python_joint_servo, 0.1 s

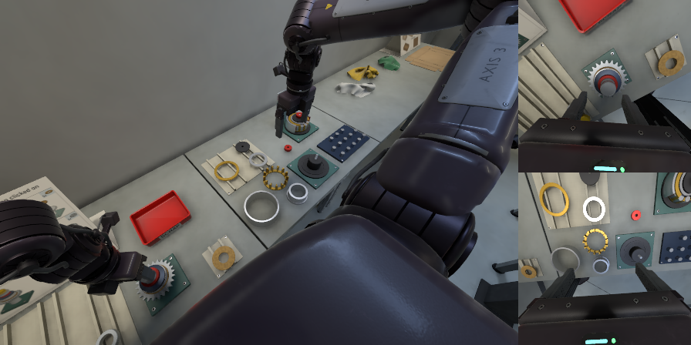R joints -12 125 2 103 -69 30 114, 416 -464 281, 0 0 -100, 0 -100 0, 110. L joints 106 36 -113 124 -71 3 138, 371 118 158, 0 0 -100, -61 -79 -1, 62. Torso joints 830. Base. Camera 112 -53 674, 46 -41 -79, -66 -75 0
right.servo_j([-0.210, 2.184, 0.026, 1.806, -1.198, 0.528, 1.984])
right.gripper.move(0.110)
left.servo_j([1.848, 0.627, -1.981, 2.157, -1.247, 0.048, 2.411])
left.gripper.move(0.062)
torso.move(0.830)
base.move(0.000, 0.000, 0.000)

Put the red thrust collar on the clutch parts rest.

right.servo_j([-0.206, 2.185, 0.028, 1.809, -1.200, 0.529, 1.986])
left.servo_j([1.785, 0.583, -2.003, 2.109, -1.208, -0.011, 2.405])
